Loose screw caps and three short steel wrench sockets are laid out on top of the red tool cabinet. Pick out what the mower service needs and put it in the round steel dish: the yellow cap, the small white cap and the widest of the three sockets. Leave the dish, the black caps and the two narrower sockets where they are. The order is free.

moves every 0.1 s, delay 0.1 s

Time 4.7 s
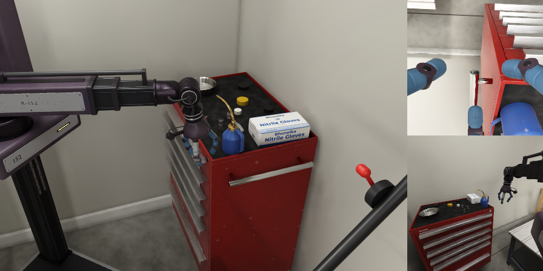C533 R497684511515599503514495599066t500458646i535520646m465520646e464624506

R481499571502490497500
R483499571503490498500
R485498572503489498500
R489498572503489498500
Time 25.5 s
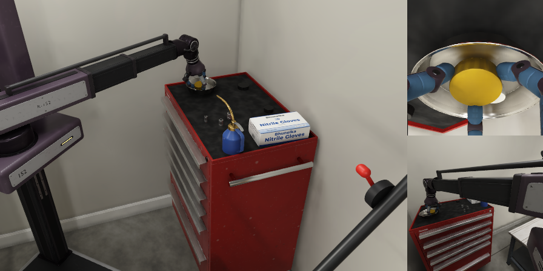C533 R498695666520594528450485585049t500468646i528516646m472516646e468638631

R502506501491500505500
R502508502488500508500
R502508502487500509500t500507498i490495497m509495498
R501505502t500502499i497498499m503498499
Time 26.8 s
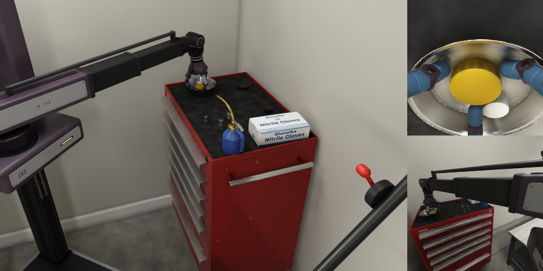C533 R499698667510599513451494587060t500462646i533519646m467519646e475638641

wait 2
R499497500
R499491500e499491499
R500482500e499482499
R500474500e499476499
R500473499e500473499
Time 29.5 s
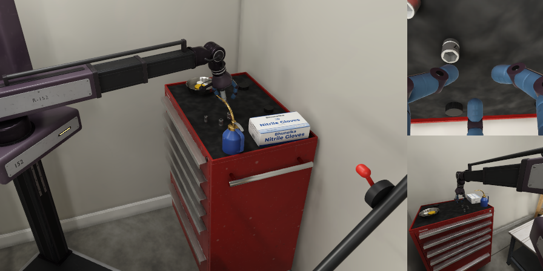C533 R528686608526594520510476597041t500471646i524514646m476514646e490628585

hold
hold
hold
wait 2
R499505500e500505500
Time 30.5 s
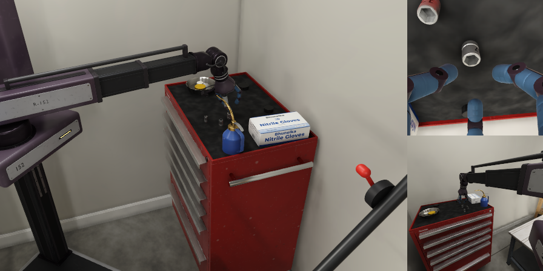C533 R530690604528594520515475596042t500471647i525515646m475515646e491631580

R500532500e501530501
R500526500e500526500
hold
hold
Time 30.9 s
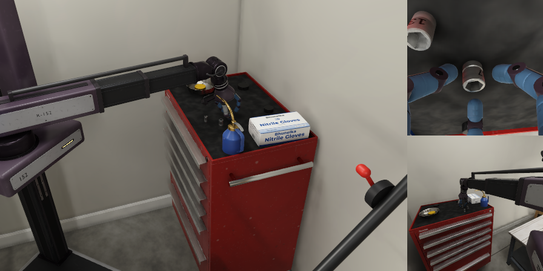C533 R530700604527594520515475596042t500471647i525515646m475515646e491641580

hold
hold
Rt500504500i498499500m503498500
Rt500509500i493496500m507496500
Rt500512500i491494500m510494500
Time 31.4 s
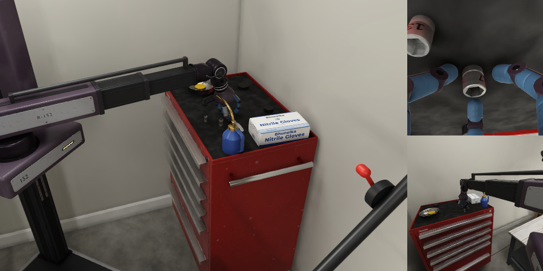C533 R530700604528594520515475596041t500472647i525515646m475514646e491643580

Rt500511500i490494500m510494500
Rt500505500i496498500m504497500
Ri496498500m502499500
Rt500504498i496497498m505497497
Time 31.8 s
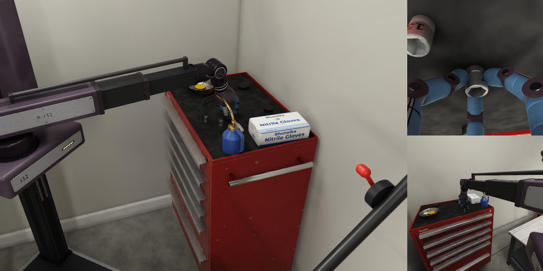C533 R530700604528594520515475596020t500483647i516510647m484509647e491643580

Rt500508496i491494495m511494494
Rt500512494i487492492m515492491
Rm514492493
Ri488492493m512493494
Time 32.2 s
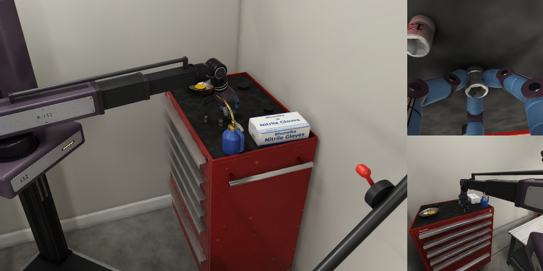C533 R530700604528594520515475596017t500484646i515509646m486508646e491643580

Rt500510495
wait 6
R500499500
R500494500e500494500
R500486500e500486500
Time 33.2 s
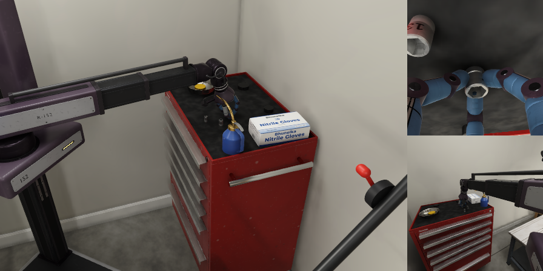C533 R530700604528594520515475596016t500484646i515509646m486508646e491643580

R499476500e499478500
R499469500e499472499
R499468500e499470500
R500472500e501471501
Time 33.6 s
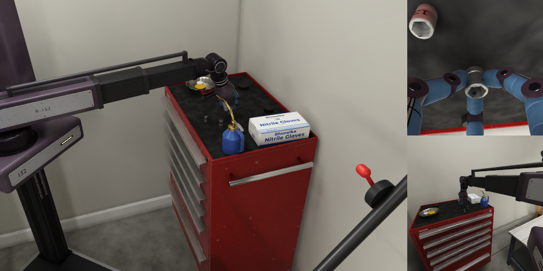C533 R530694604528594520515475596016t500484646i515509646m486508646e491637580

R500480500e502480501
hold
Ri488491493
hold
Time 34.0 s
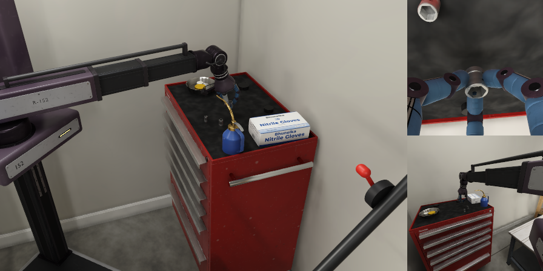C533 R530687604528594520515475596016t500484646i515509646m486508646e491629580

hold
R496500512
R491500526
R485500545
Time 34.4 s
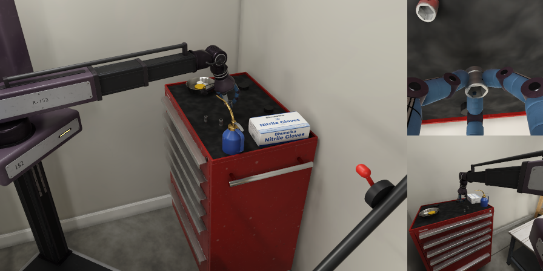C533 R529687605528594520515475596016t500484646i515508646m486508646e491629580

R481500557
R478500564
R477500567
R477500567500500501500
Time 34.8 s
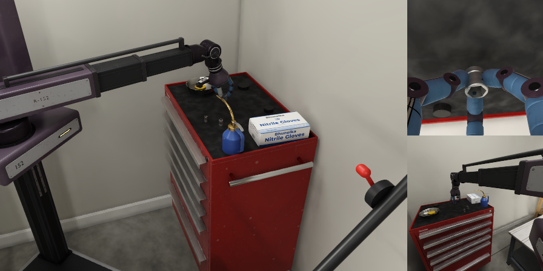C533 R524687623528594520515475596016t500484646i515508646m486508646e487629595

R477500567
R477500567
R477500567
R476500567500501500500
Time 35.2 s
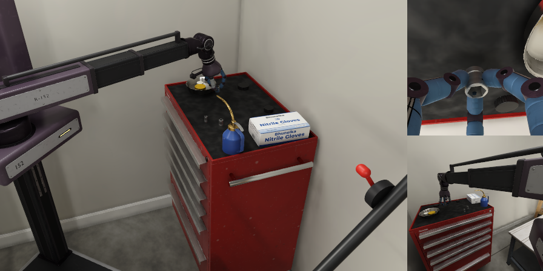C533 R517688645527594520515476596016t500484646i515508646m486508646e482629614

R477500566
R480500556
R485500543t500511495i488491493m511494495
R491500525
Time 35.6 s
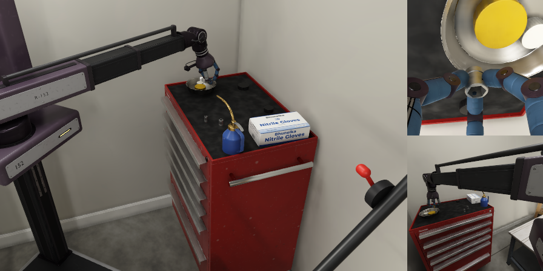C533 R511688665527594519516476596016t500484646i515508646m486508646e477629634

R495500512501500500500
hold
Rt500509496i490492494m509495496
Rt500508497i492493495m507496497
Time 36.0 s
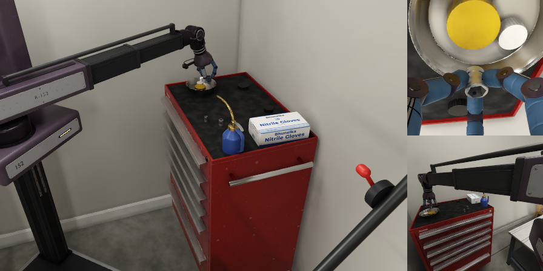C533 R509688670527594520516476596017t500484646i515508646m486508646e475630640

hold
R501502500
R501508500t500508496e501508501
R500517500e501517501
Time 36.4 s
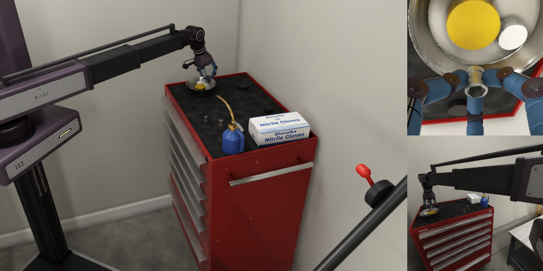C533 R509688670527594520516475596017t500484647i515508646m486508646e475630640

R500524500e500524501
R500526500e500526501
R500520500e500520501
hold
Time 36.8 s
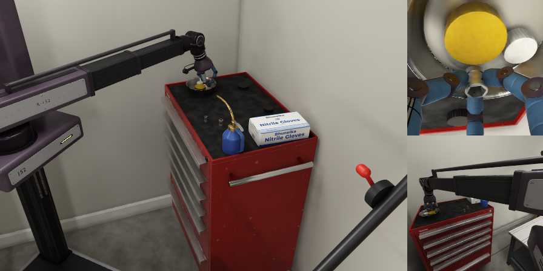C533 R509695670527594520516475596017t500484646i515508646m486508646e475636640

hold
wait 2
Rt500505498i495496497m504497498
Rt500501500i499500500m501500500
Rt500499500i501500500m499500500
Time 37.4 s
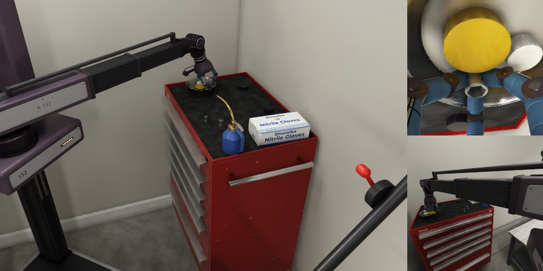C533 R509697670527594520516475596017t500484647i515508646m486508646e475639640

Rt500498500i501501500m499501500
Ri502501500m498501500
Rt500498500i502501500m498501500
Rt500495500i503502500m496502500
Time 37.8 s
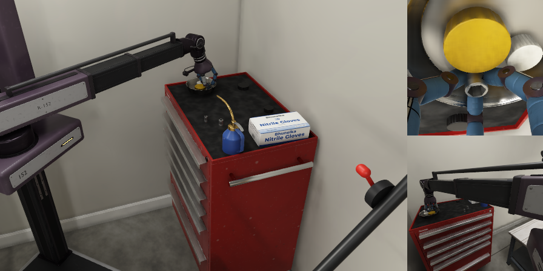C533 R509697670527594520516475596022t500482647i517509646m484509646e475639640

hold
hold
hold
hold
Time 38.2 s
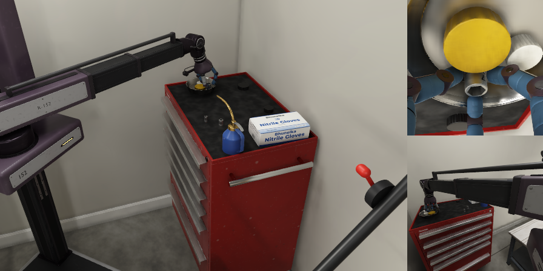C533 R509697670527594520516475596030t500477647i520511647m480511647e475639640

hold
R500499500
R500493500e500493501
R500484500e500484501
R500474499e499476500
R500466499e498471499
R500462499e497470498
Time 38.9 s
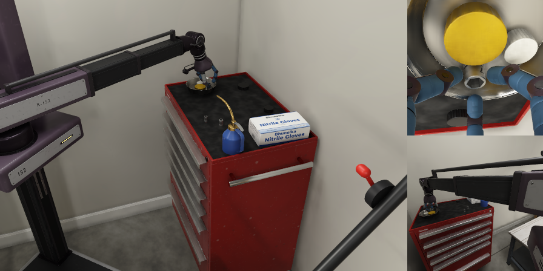C533 R509693670527594520516475596030t500477647i520511647m480511647e475635640

R500464500e498470499
R500464500e498470500
R500465500e500470501
R500469500e501470502
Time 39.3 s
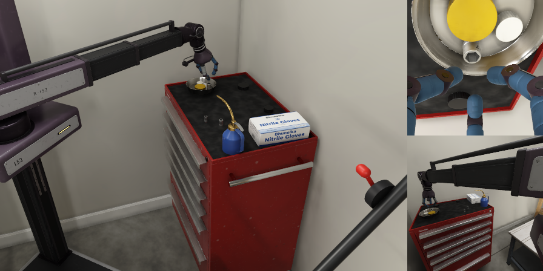C533 R509683670528594521516474595030t500477647i520511647m480511647e474625639

R500476500e503475503
hold
hold
hold
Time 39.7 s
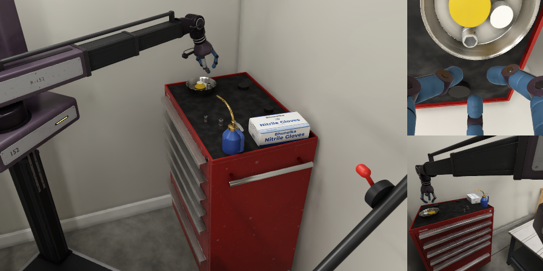C533 R509674670527594520516475596030t500477647i520511647m480511647e475616640

hold
R491500490t500496500i504503500m496503500
R481500479t500490500i509506500m491505500
R467500465t500485500i513508500m487508500
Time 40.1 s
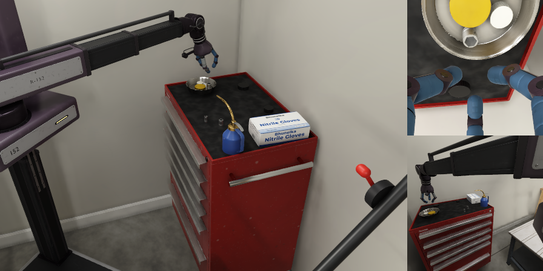C533 R508674669527594520516475596035t500474647i522513647m478513647e475616639

R458500455499500500500t500483500i515509500m485509500
R453500450499500501500t500485500i514508500m486508500
R453500449
R460500456
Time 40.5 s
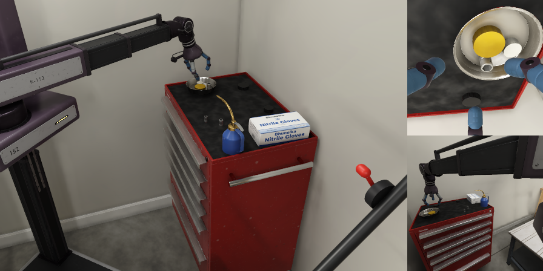C533 R495674655527594519516476596073t500455647i538522647m462522647e463616628

R469500466
R481501480
R491501491
hold
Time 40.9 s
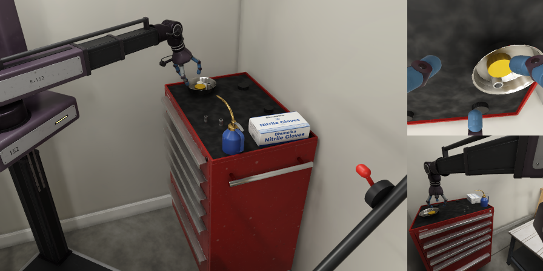C533 R485674645526595519516476596079t500452647i541524647m459524647e452616616

hold
hold
hold
hold
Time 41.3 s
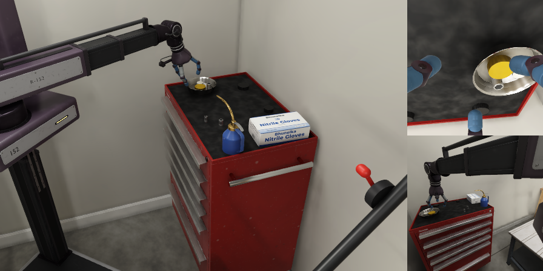C533 R485675645526595519516476596079t500452647i541524647m459524647e451616615

hold
hold
hold
hold
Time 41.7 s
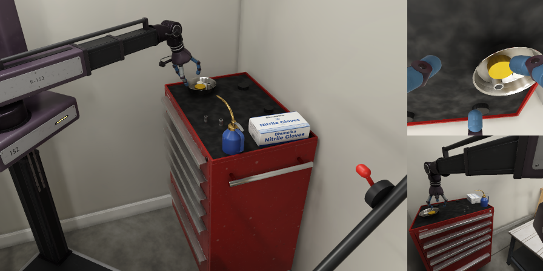C533 R485675645526595519516476596079t500452647i541524647m459524647e451616615

done
